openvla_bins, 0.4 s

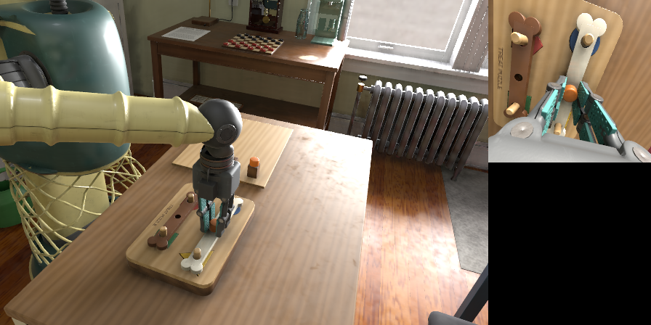R -61 124 762, -6 84 54, 93 24 -27, 22. Camera 597, 6 -83 -55

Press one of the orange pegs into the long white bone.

128 126 126 128 128 129 105
